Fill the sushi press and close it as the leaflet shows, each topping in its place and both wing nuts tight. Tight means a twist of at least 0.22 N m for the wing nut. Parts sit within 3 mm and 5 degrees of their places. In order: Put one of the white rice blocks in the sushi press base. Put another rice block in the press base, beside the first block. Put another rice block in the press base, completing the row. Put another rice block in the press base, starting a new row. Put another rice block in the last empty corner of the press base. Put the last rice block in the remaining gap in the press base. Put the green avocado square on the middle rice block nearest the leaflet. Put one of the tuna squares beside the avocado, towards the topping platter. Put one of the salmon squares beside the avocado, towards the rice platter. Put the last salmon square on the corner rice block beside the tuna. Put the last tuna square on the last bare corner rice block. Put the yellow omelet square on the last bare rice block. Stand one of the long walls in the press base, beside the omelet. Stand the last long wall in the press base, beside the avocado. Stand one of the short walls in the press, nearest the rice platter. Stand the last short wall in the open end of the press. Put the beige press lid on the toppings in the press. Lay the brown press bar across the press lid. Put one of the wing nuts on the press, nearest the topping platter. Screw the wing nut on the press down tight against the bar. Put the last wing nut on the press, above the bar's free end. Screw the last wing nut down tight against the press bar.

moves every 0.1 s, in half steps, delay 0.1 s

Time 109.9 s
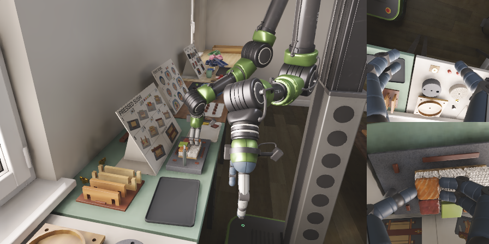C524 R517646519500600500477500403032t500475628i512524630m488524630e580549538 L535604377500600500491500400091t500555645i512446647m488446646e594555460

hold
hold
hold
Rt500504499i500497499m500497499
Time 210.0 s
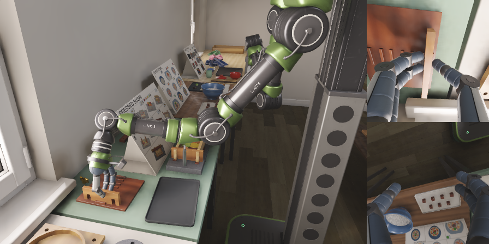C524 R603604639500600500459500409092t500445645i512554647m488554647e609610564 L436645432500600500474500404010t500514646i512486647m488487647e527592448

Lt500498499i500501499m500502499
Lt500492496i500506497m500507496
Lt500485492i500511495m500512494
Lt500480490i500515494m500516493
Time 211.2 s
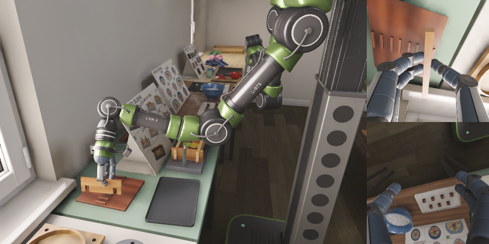C524 R603604639500600500459500409092t500445645i512554647m488554647e609610564 L439633435486599502503503400006t500511645i512488646m488488647e531594449

L563460543535406559500
L570466547543406559500
L573470549551408559500
L574474552560412555500
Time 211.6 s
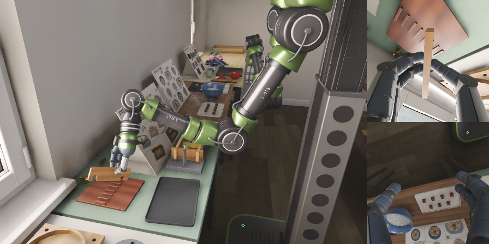C524 R603604639500600500459500409092t500445645i512554647m488554647e609610564 L448627442452588506547531417006t500511645i512488646m488488647e547603449

L575476553566414552500
L576476556573416542500
L577474559576420532500
L577472561580424518500
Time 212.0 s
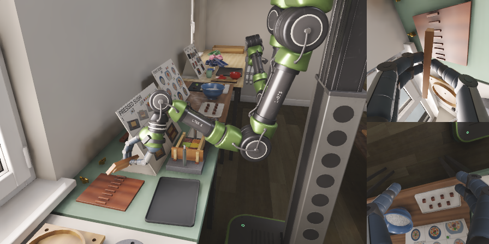C524 R603604639500600500459500409092t500445645i512554647m488554647e609610564 L459623451428569507563569463006t500511645i512487646m488488647e566609449

L577470566582426508500
L580468577584428497500
L582466588584430488500
L586464604583434476500
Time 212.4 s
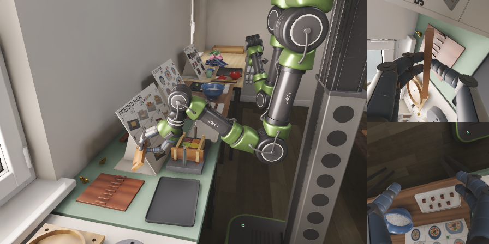C524 R603604639500600500459500409092t500445645i512554647m488554647e609610564 L471618463424564505564574522006t500511645i512487646m488488647e577610448

L589462620579440466500t500483492
L589462634571446457500
L588462643562452449500
L587460649550454441500
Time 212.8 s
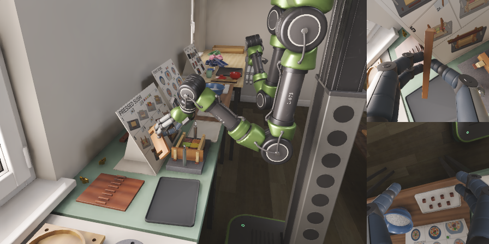C524 R603604639500600500459500409092t500445645i512554647m488554647e609610564 L485612483435576510561543567006t500511645i512487646m488488647e579610449

L586460651540454435500
L584462654528452431500
L584468654515448425500
L580484652503446427500
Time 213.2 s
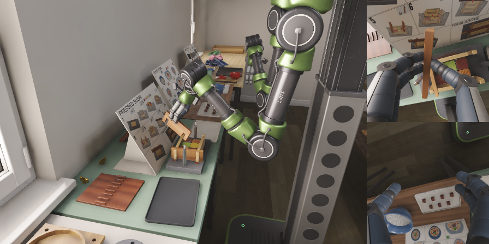C524 R603604639500600500459500409092t500445645i512554647m488554647e609610564 L498607507463592510549510587006t500511645i512487646m488488647e569609455

L575506642491446431500
L561550612487458445500
L542588577485470460500
L523600542
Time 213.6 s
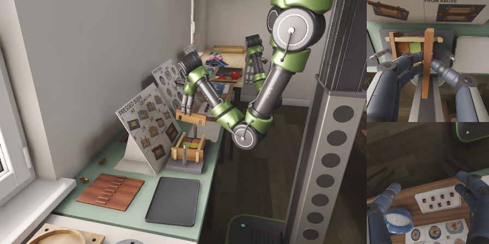C524 R603604639500600500459500409092t500445645i512554647m488554647e609610564 L509613526494600498527503596006t500511645i512487646m488488647e562606465

L510590518495492490500
L504564505
L502540501
L501522498t500484492i500515493m500517492
